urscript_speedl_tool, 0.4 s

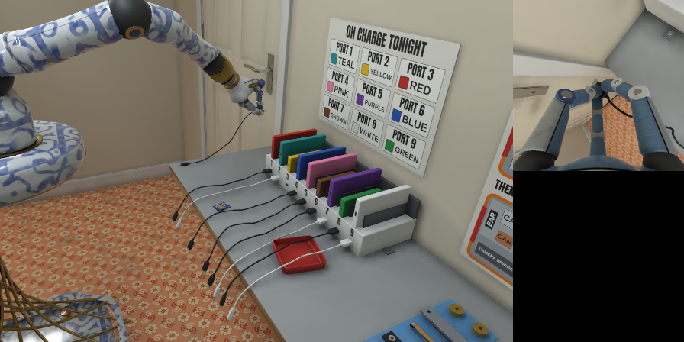R 24 429 1243, 58 70 41, -58 71 -40, 5, tips 0 -3 144, 14 5 146, -14 5 146. Base. Camera 1367, 2 47 88, 100 -4 0

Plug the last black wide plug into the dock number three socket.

speedl(in_tool([-0.040, -0.039, -0.227, 0.00, -0.22, -0.22]), a=5)
rq_move(255)
set_thumb([0.000, 0.000, 0.000])
set_index([0.000, 0.000, 0.000])
set_middle([0.000, 0.000, 0.000])
set_base([0.000, 0.000, 0.000])
